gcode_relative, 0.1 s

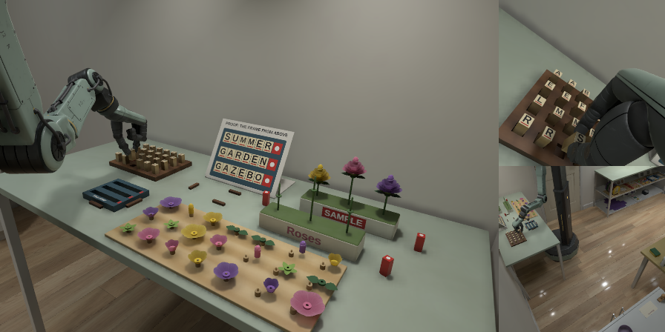R 217 548 76, 2 2 -100, 76 65 3, 1, tips 19 41 148, 21 70 150, 8 52 79, -14 50 70. Camera 351 -544 445, 22 90 -38, 97 -23 3

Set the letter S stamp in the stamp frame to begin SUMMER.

G91 G1 X0.1 Y-0.4 Z4.6 A0.0 B0.0 C0.0 S0.0
M100 (middle) 0.0 1.2 -0.9
M100 (ring) 0.0 0.8 -1.6
